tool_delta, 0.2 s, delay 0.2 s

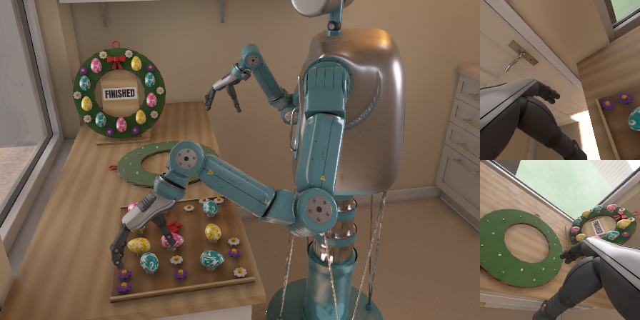R -67 517 1476, 0 100 0, -97 0 24, 96, tips 15 -12 123, 21 106 124, 4 106 125. L -203 558 703, 1 100 0, 84 0 54, 96, tips 15 12 123, 21 -106 124, 4 -106 125. Base. Camera 719, 0 44 90, 100 1 0

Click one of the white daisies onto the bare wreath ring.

R500500500 L500501500500500500500 B525400366
